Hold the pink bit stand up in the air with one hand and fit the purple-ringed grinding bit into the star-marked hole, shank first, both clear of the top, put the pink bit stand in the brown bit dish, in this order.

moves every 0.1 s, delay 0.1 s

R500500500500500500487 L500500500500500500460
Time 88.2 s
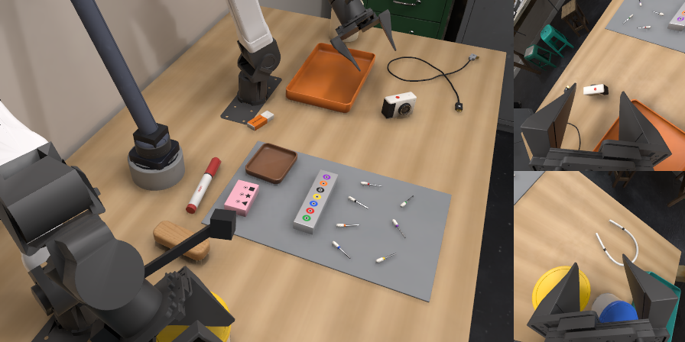C543 R497625315559577477526455415075 L563624461544567440415552496075

R499498506497494502500 L500503499504505498460
R498495515493484506500 L499506497511512495460
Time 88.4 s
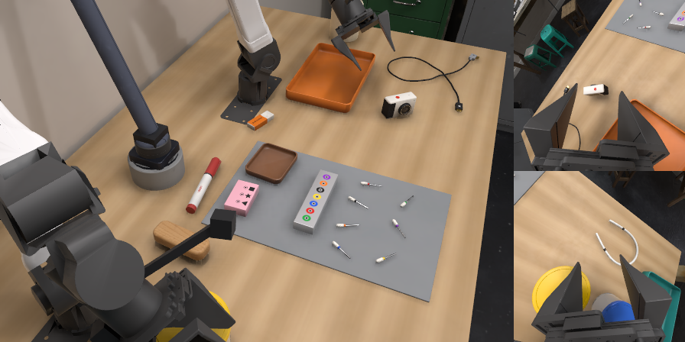C543 R497625315560577477526454415062 L563624461544567440415552496049

R500490525488472509500 L502509492518523490471
R503486535482461510500 L505509486524533486500
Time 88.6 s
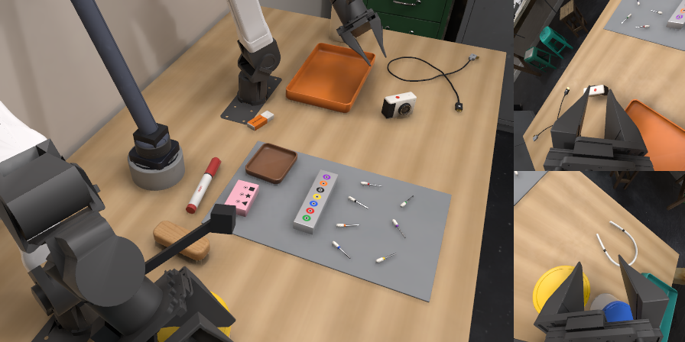C543 R498623316560577478531452418062 L563625460542568440416554502021

R504489541479452510500 L511510480528540481500
R504494545477447509500 L516509477529545477500
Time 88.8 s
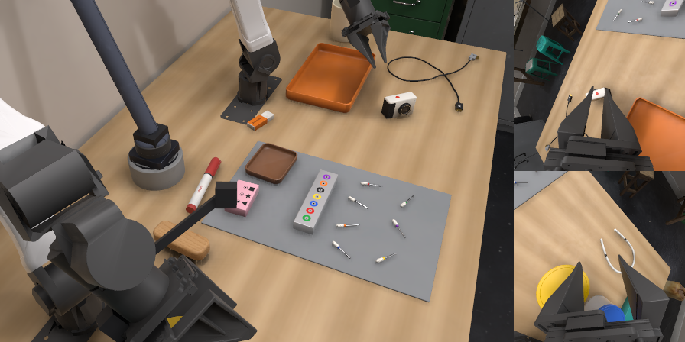C543 R500619322561578484551446433062 L565625456536572441424559526020

R502500546475444508500 L518510473529547475500
R500503546475443507500 L520510471528548474500
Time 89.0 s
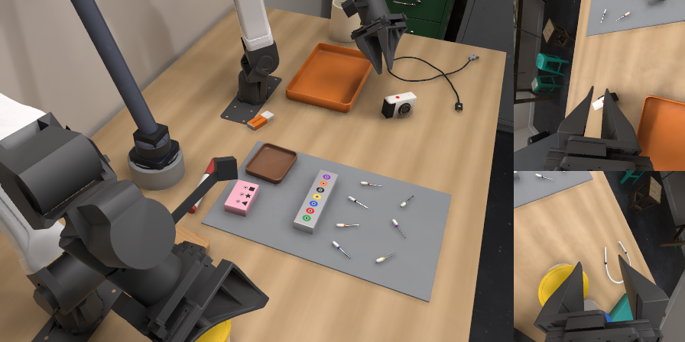C543 R501618327561578490564443448062 L566626452531575441434561543020

R497504544474442505500 L520511468527549473500
R495505542474442503500 L520511465526549472500
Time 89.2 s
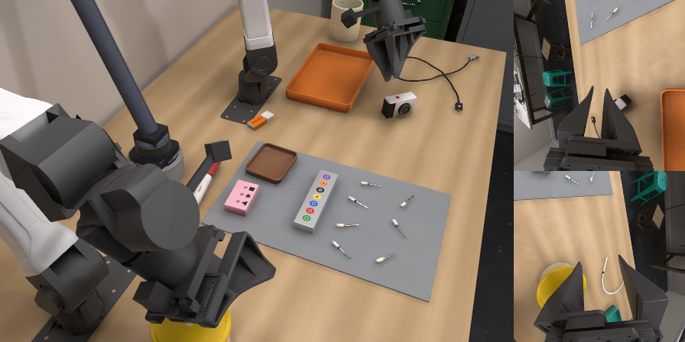C543 R502618334561579498576441474062 L569626447526578443454562564020

R493507539473443501500 L519511463525549471500
R492509535473443500500 L519510460523549471500
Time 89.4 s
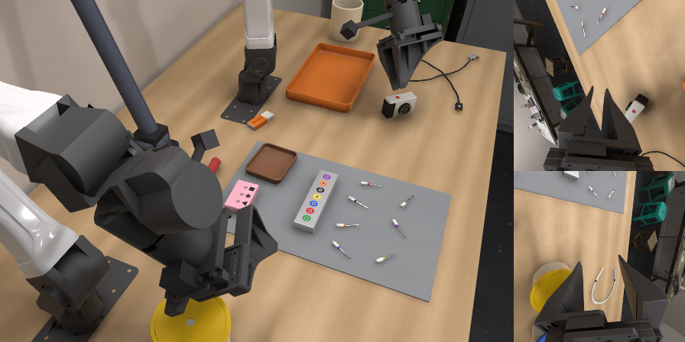C543 R502619342559580507580441509062 L571628438522582446486557581020

R492509531474443498500 L518510456522549471500
R493510527474443497500 L518510452521549470500
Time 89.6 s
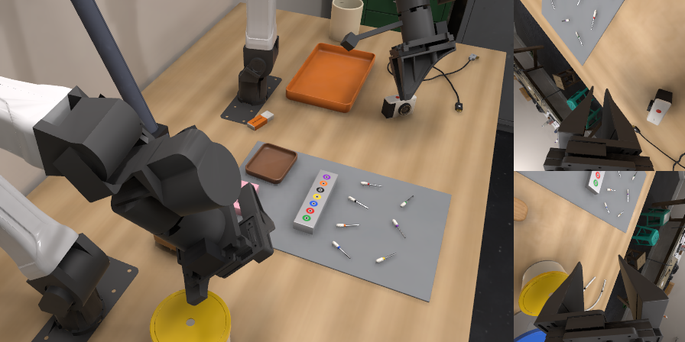C543 R501620348556581514573443537062 L573629431520584449513549586020

R495509525474443494500 L516511446520550469500
R497509524474443491500 L513511441518549469500
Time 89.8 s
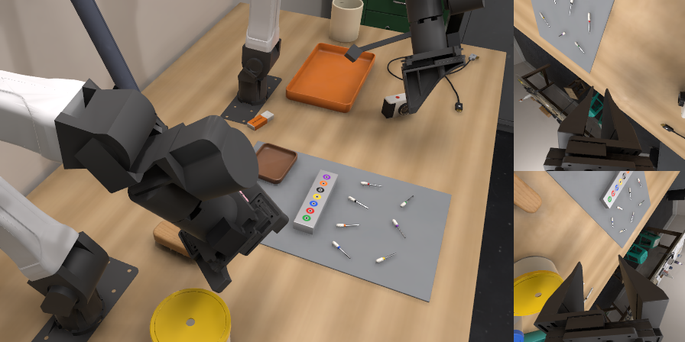C543 R501621351554582518563446555062 L574629424519585451533542585020

R499509523475442489500 L509512435516549469500
R501509523476442488500 L503513431514547470500
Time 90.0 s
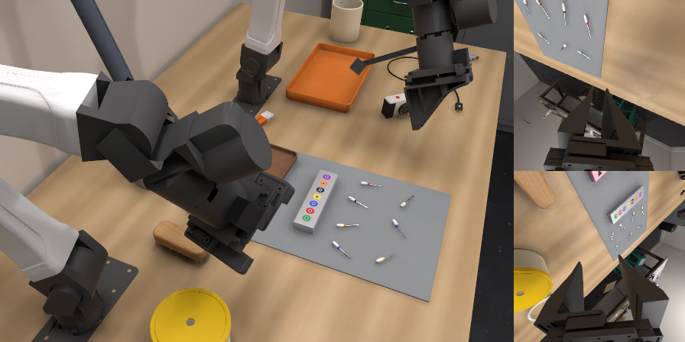C543 R500622356550583524544451575062 L575631414518586452558530576020

R504510524477442486500 L494514430512543473500
R505510525478442485500 L485515431509538477500
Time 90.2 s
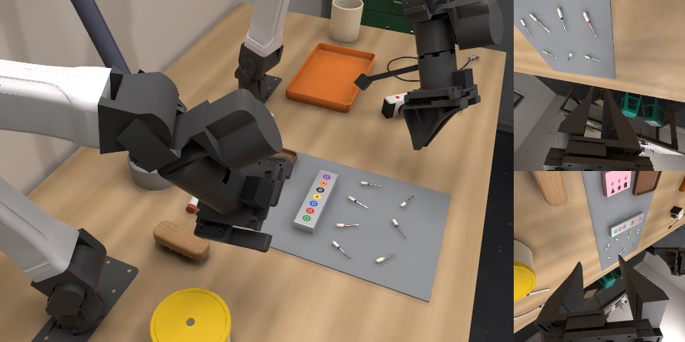C543 R499624361545584530513460591062 L573634401518587453581514557020

R505512525479442484500 L480515437506531482500
R507512525480442483500 L479515447503524488500
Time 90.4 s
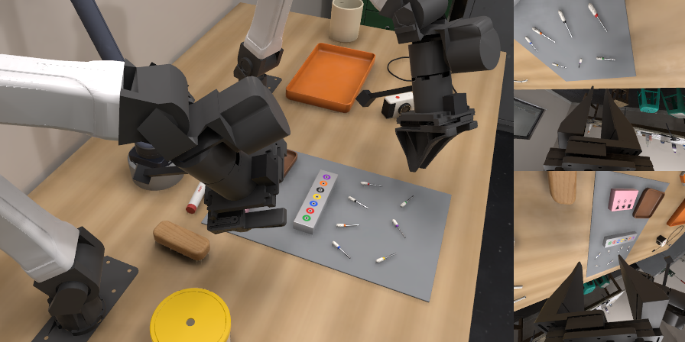C543 R499625365542584534492466594062 L570636393517587453589507545020

R507513526482442482500 L483513460502517492500
R508514528483442481500 L488510472501511495500
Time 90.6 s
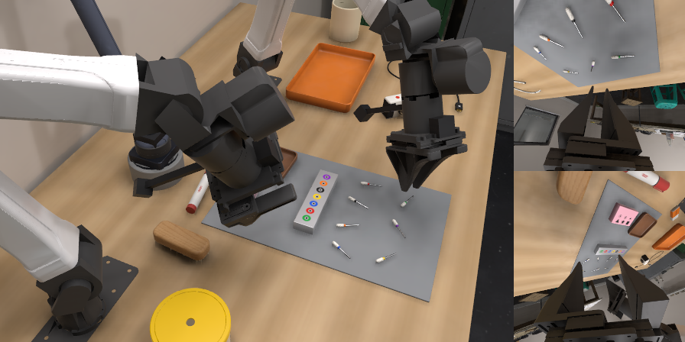C543 R499627369537585538465475590062 L565638385516587453594502534020

R507515531485444482500 L493506482500507496500
R505517534487447484500
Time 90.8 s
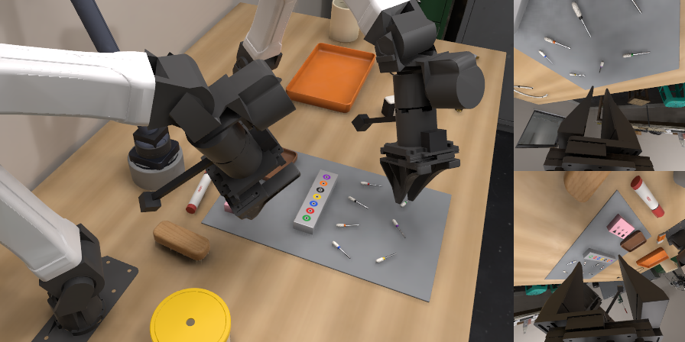C543 R499630374532586541440485579062 L563640381514587452596500529020

R500519536490454487500
R494521536493462491500
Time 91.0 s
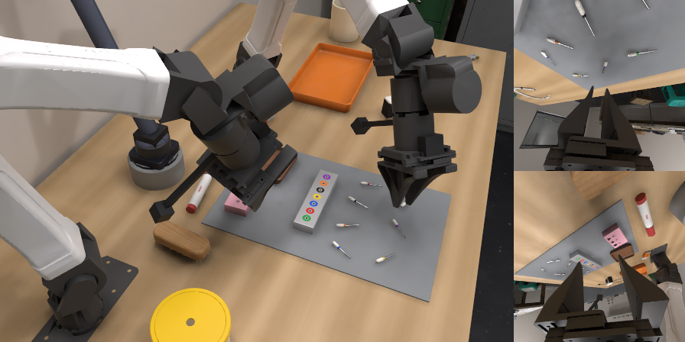C543 R498633380524587543418494557062 L562640379514586452596499527020

R491519532496471494500
R491516526497480497500
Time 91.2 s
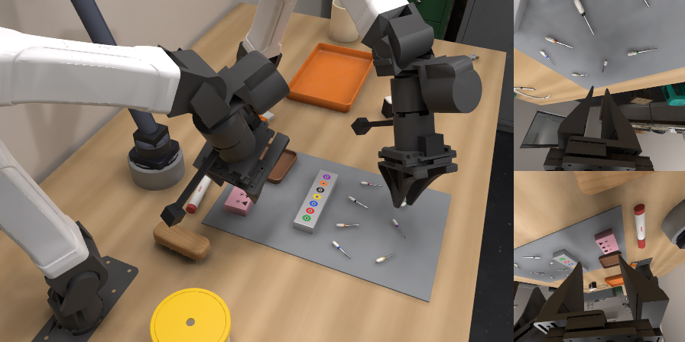C543 R497636385520587545411497545062 L562640379514586452596499527020

R495510518
hold
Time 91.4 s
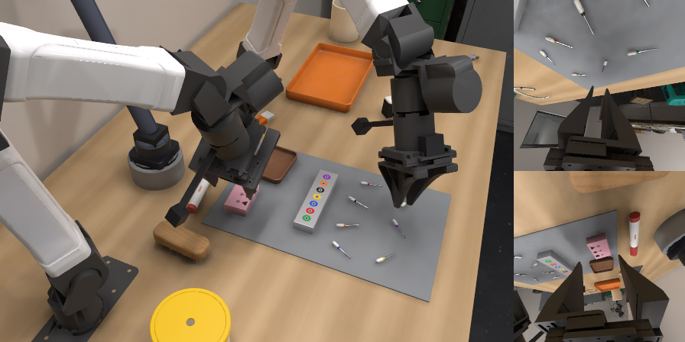C543 R494638388515588545407498536062 L562640379514586452596499527020

hold
R504501502500499498500
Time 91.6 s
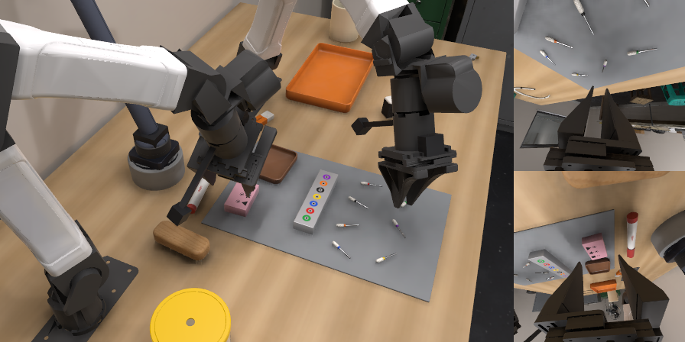C543 R494639390514588545406499533062 L562640379514586452596499527020

hold
R503501500
hold
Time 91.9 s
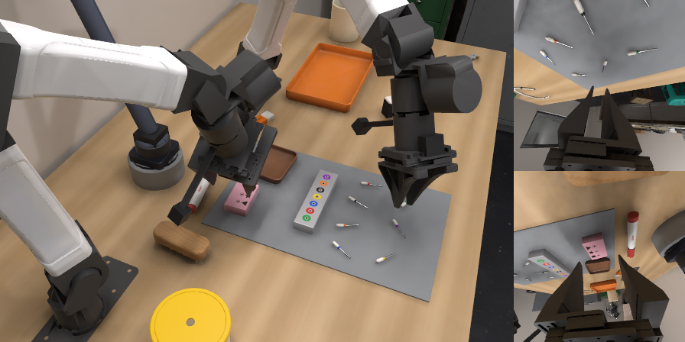C543 R494639390515588545406499533062 L562640379514586452596499527020

hold
R509505502499499496500 L505504498500500497500
R515509504499498493500 L508509497499500496500
R517517506499497493500 L508516499500500495500
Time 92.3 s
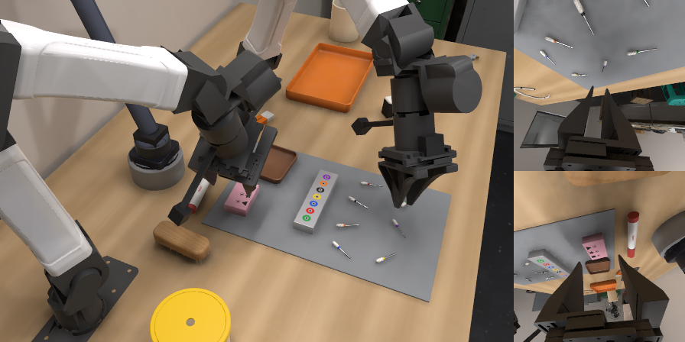C543 R494639390515588545406499533062 L562640379514586452596499527020

R516522506499497493500 L507522500500500495500
R511526505499497495500 L506525502501500495500
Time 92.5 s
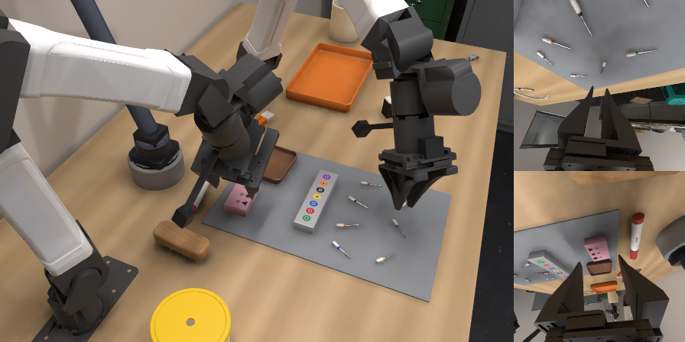C543 R496642391516588544405501532062 L562643379516586452596498527020

R507526503499498496500 L505526502501500496500
R504522501499499497500 L504522501
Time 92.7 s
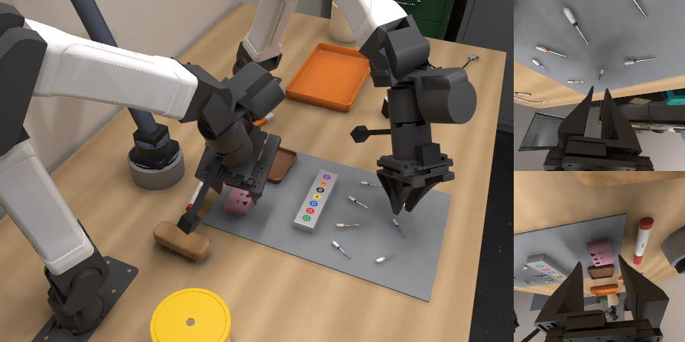C543 R496647391516589544405502531062 L562647380516587453596497527020

R504516500499499498500 L504518500
R504509501 L505513499
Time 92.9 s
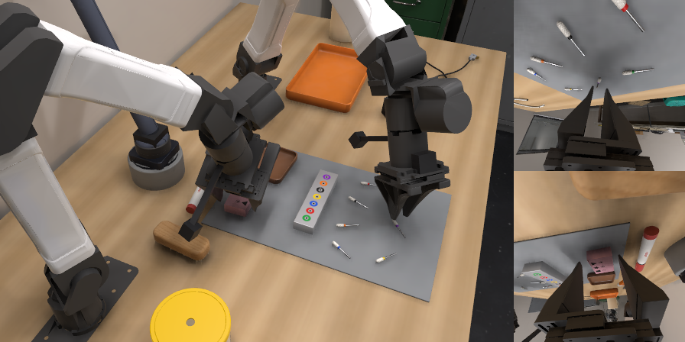C543 R496650391515589543405502530062 L562650381517587454596496527020

L505510497
L504508497500501498500
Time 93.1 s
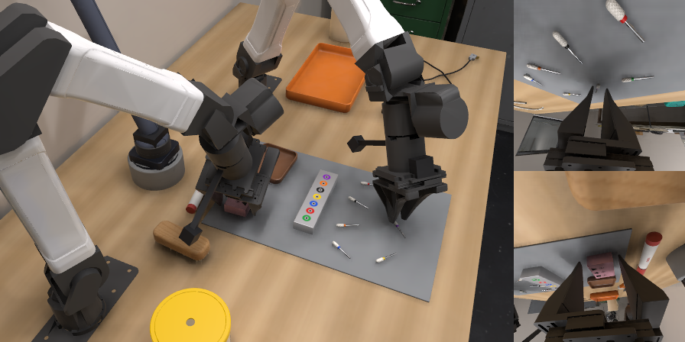C543 R496651391515589543405502530062 L562652381517587454596496528020

L503508498
hold
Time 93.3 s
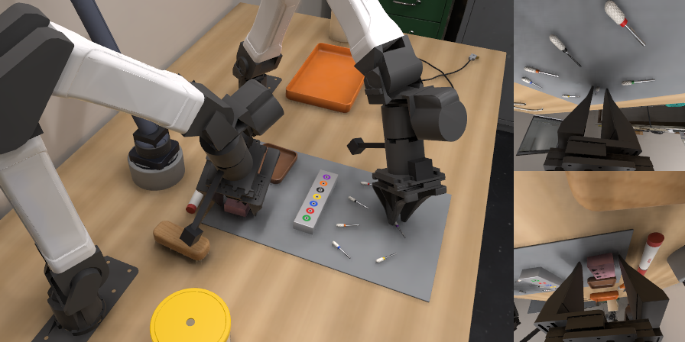C543 R496652391516589543405503530062 L562653381517587454596495527020

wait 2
R502501501500501499500 L502506499
R501501502500502499460 L501505500500501498480
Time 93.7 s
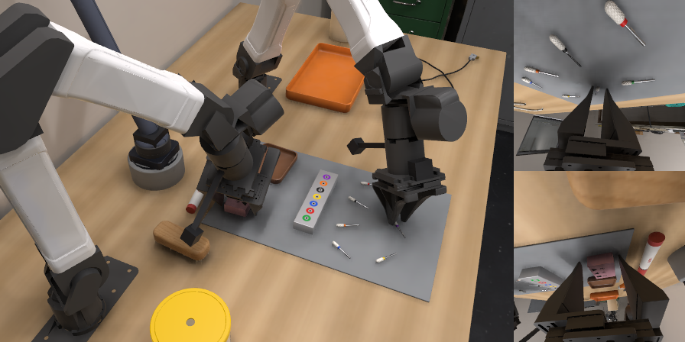C543 R496652391516589543405503530062 L562653381517587454596495527020

R500501502500502499460
R501501501500502500460
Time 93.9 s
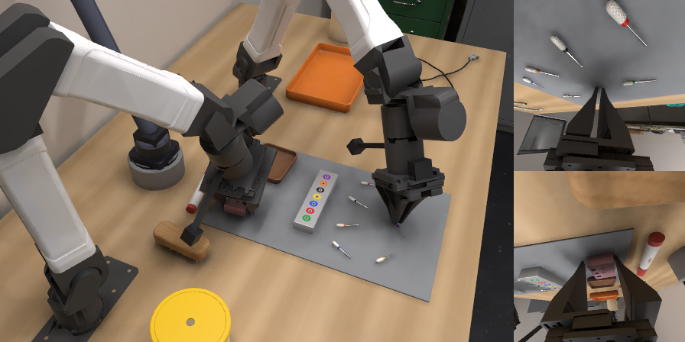C543 R496652391516589543405503530040 L562653381517587453596495527005

R501501501500502499490
R501500500499502500490 L501504503
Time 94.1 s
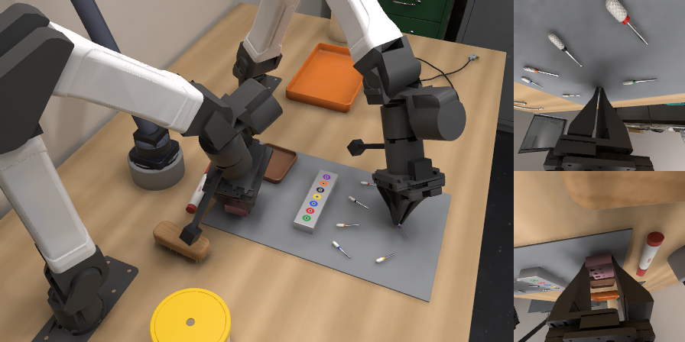C543 R496652391516589543405503531039 L562653380518586452596495527005

R497496497498501501490 L498499506504501501500
R494489494497501503500 L496492509506501502500
R495481494 L496482509505500502500
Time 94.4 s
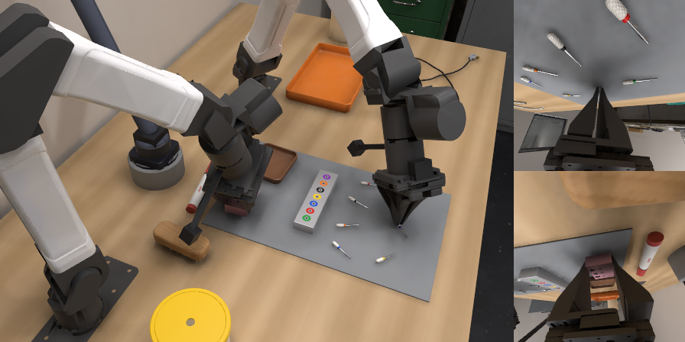C543 R496651391516589542405503531039 L562652381518586453596495527005

R497474496499501501500 L497475506504500501500
R498475497 L498474504502500500500
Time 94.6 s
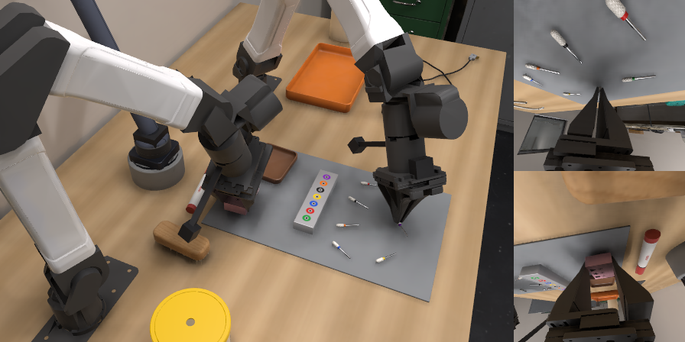C543 R496648391516589542405502531039 L562650381517587454596495527005

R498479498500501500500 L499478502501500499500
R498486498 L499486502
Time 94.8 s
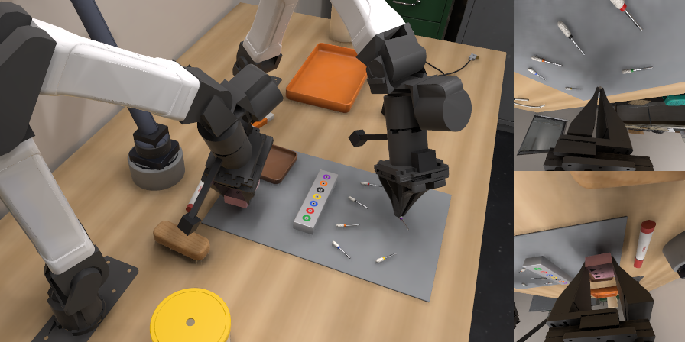C543 R496644391517589543405503531039 L562646381517587453596495527005

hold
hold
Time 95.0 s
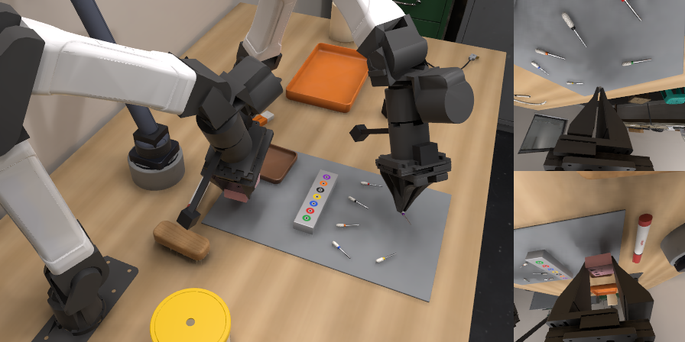C543 R496642391517589543405503531039 L562644381518587453596495527005

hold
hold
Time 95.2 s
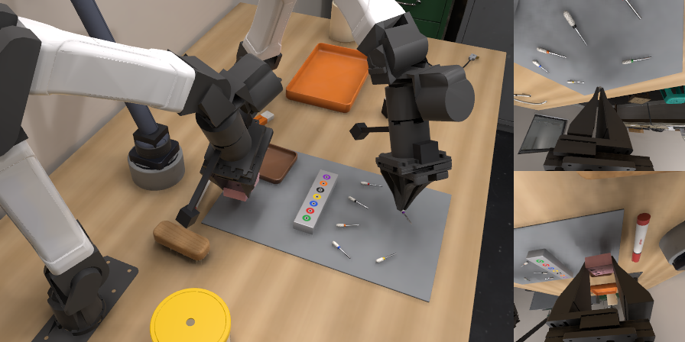C543 R496642391516589542405503531039 L562643381517587454596495527005

R500498499
hold
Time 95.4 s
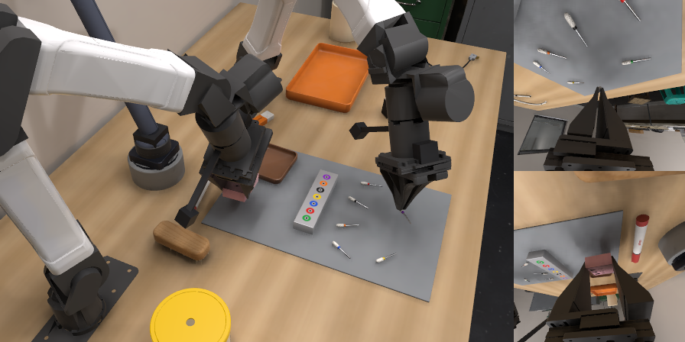C543 R496642391516589542405502531039 L562643381517587454596495527005

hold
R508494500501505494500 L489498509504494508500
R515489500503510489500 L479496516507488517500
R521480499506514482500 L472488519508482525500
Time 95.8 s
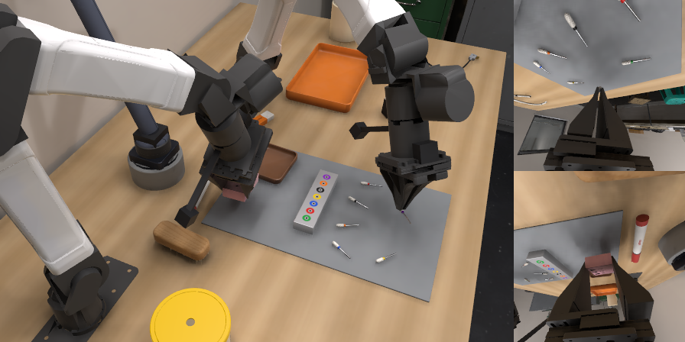C543 R496641391517589542405503532039 L562643381517588455596496528005

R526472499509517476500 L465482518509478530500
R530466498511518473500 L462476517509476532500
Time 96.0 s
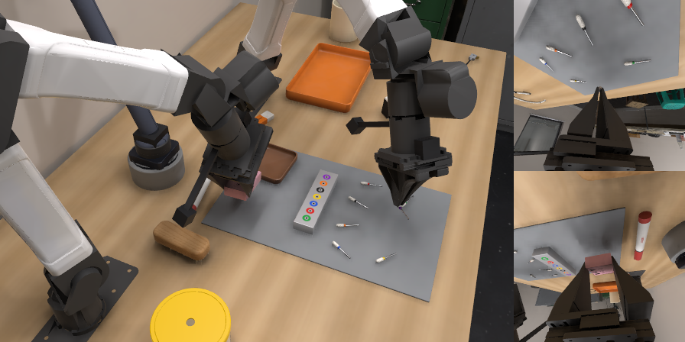C543 R498639390526587543408509537039 L560641383512590458594504535005

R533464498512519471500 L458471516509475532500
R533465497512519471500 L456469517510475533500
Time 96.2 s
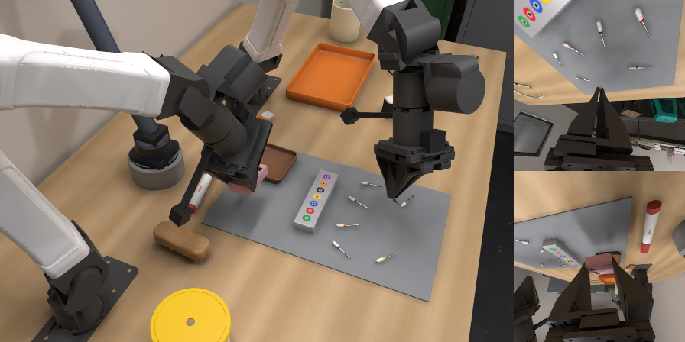C543 R500635389539581544412518544039 L556637383505592460589514544005

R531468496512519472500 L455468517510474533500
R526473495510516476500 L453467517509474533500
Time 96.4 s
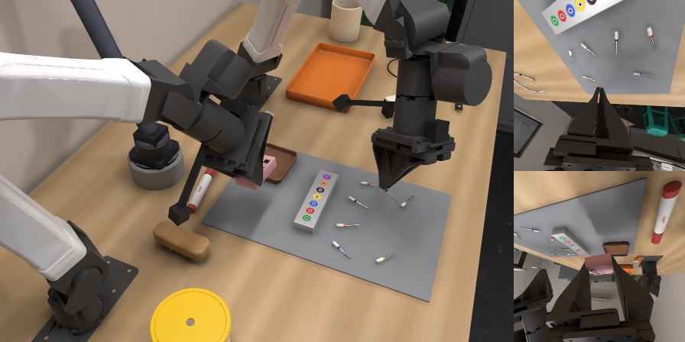C543 R503632389548575545417524550039 L553633384500593462583521551005

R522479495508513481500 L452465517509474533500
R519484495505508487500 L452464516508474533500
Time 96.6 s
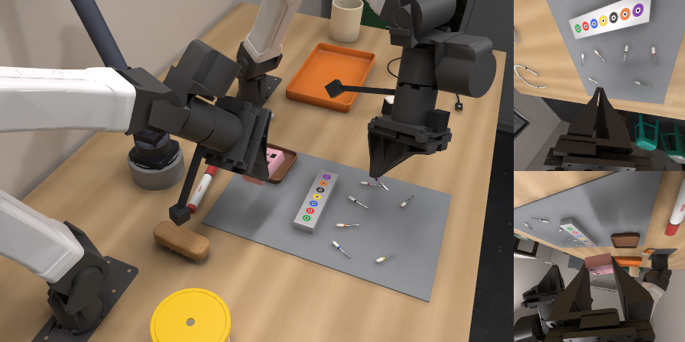C543 R505629388560567544424531557039 L548628386492593465574530561005

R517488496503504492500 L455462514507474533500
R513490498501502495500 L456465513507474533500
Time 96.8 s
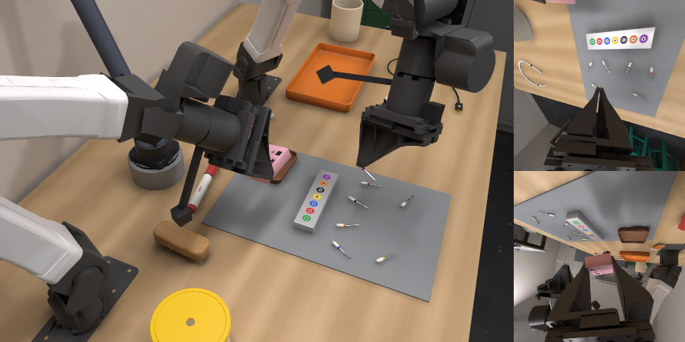C543 R508627386567562542429535561039 L541623388481592466559538571005

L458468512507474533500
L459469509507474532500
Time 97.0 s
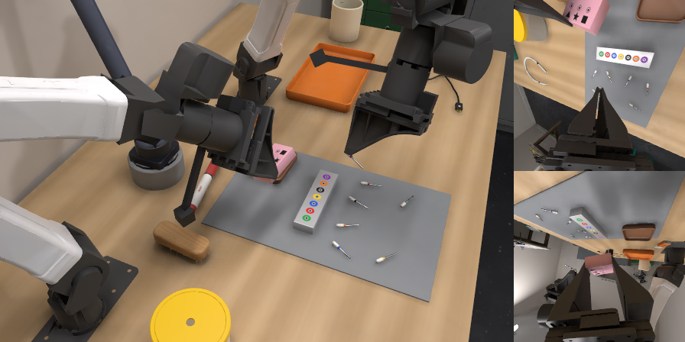C543 R509627386568561541430535563039 L536619390472590466545543578005

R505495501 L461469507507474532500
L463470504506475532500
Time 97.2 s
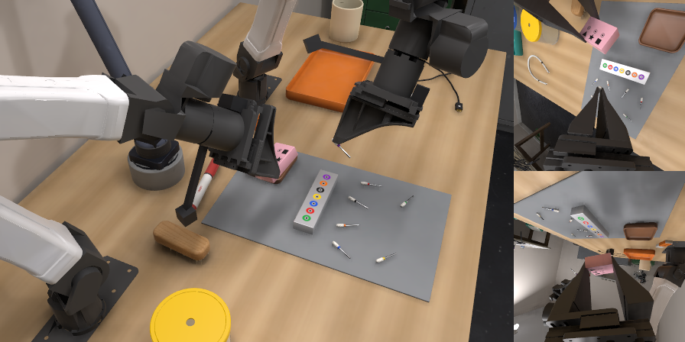C543 R510626386568561541430536562039 L531615392464587466530546584005

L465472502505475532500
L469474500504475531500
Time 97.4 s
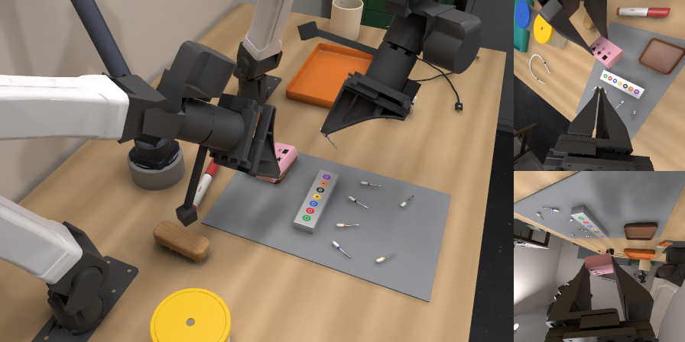C543 R510626386568561541431536562039 L528612393459584464518546587005

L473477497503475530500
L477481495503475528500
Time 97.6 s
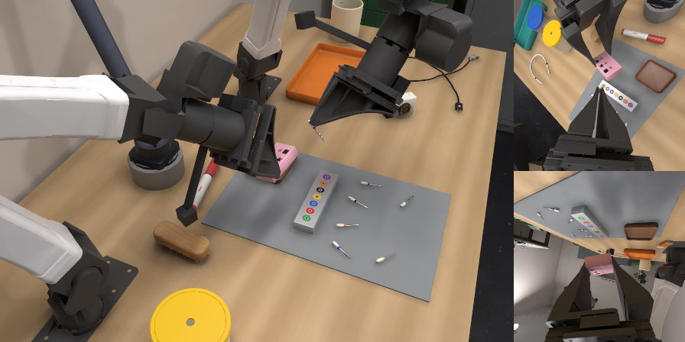C543 R510626386568561541431536562039 L523610394451579462502545590005

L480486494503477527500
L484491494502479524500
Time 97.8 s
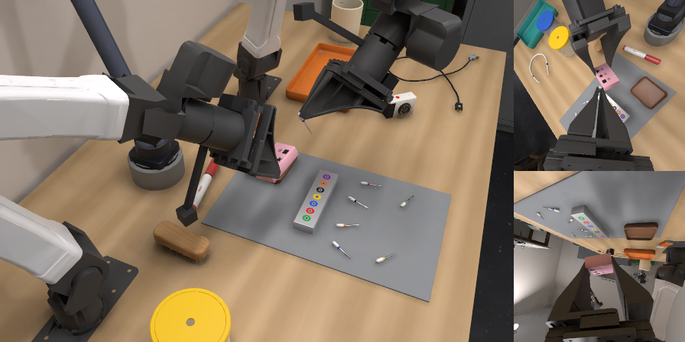C543 R510626386568561541431536562039 L519608395446573458486541590005

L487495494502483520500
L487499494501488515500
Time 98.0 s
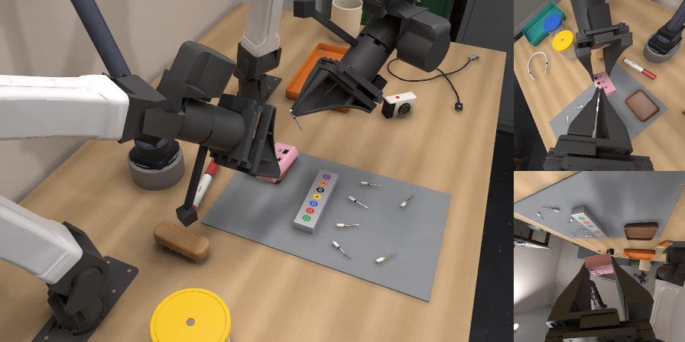C543 R510626386568561541431536562039 L515607396441567454470535589005

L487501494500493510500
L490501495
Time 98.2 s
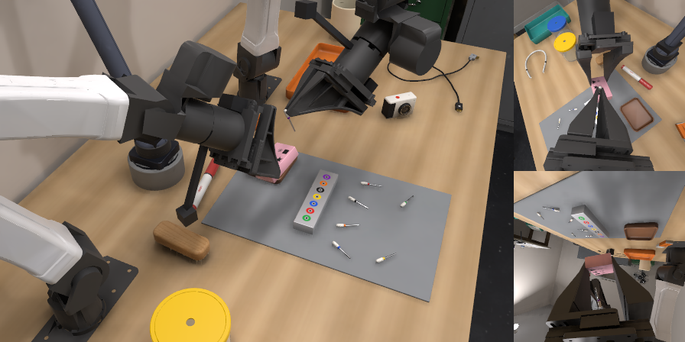C543 R510626386568561541431536562039 L513607395439563452463531587005

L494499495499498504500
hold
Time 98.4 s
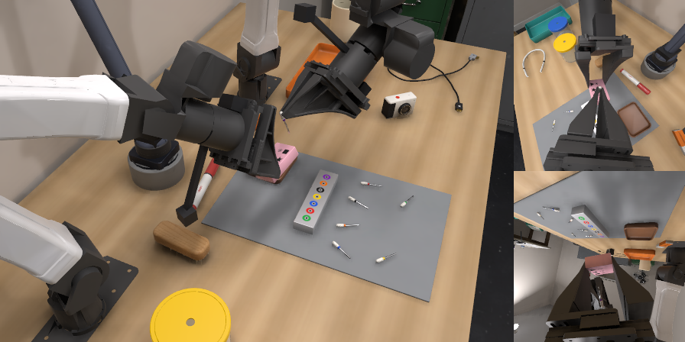C543 R510626386568561541431536562039 L511608395438562451461530587005

hold
hold
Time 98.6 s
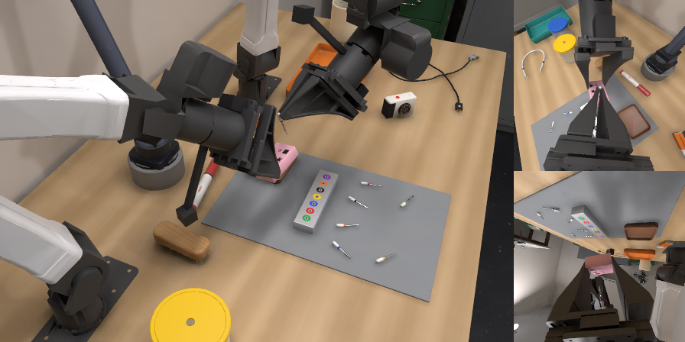C543 R510626386568561541431536562039 L511608395438562451461530587005

hold
L497500499500502503500
L495504498501504504500
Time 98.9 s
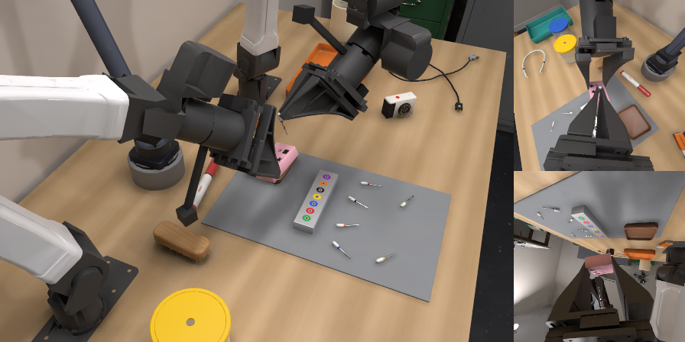C543 R510626386568561541431536562039 L511608395438561451460530587005

L492510496503506506500
L490514495503507507500
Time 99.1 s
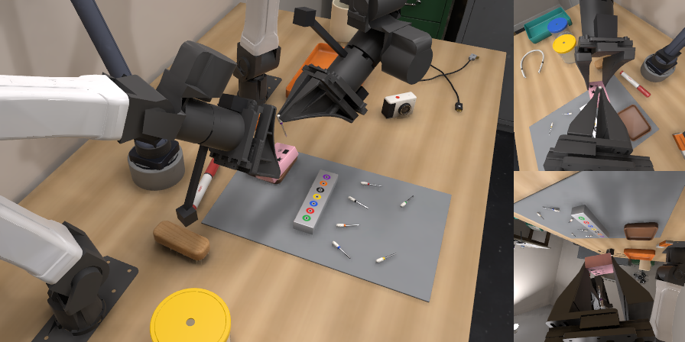C543 R510626386568561541431536562039 L511610394436561453462527588005

L491515494503506506500
L493513493502505505500
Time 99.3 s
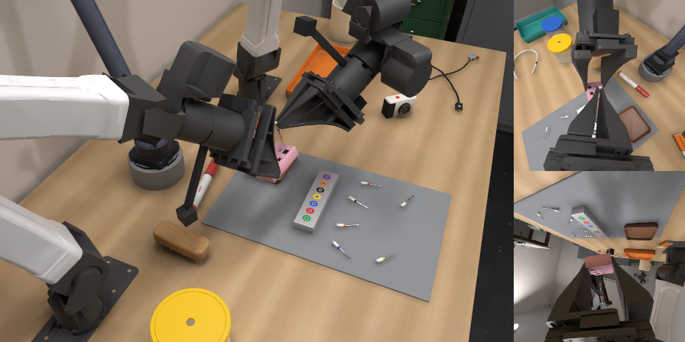C543 R510626386568561541431536562039 L509612393433560456463524590005

L497510493499503503500
L499509494
